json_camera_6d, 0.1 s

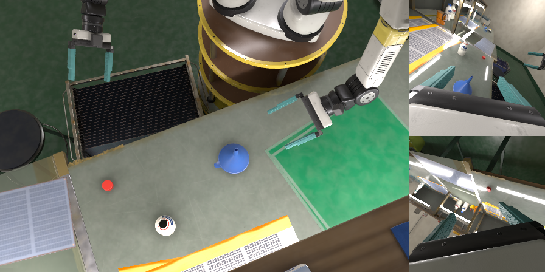R -371 -191 1229, -12 97 22, 75 -6 66, 110. L 236 -23 1177, -86 44 25, -46 -89 -1, 110. Camera 1370, 0 -30 -95
{"right": {"position": [-0.371, -0.191, 1.229], "rotation": [-0.652, -0.238, 0.720, 0.749, -0.056, 0.660], "gripper": 0.110}, "left": {"position": [0.236, -0.023, 1.177], "rotation": [-0.219, 0.123, -0.968, -0.456, -0.890, -0.010], "gripper": 0.110}}

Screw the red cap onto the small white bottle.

{"right": {"position": [-0.367, -0.141, 1.229], "rotation": [-0.794, -0.373, 0.479, 0.562, -0.150, 0.814], "gripper": 0.110}, "left": {"position": [0.194, 0.017, 1.184], "rotation": [-0.286, 0.116, -0.951, -0.484, -0.874, 0.039], "gripper": 0.110}}
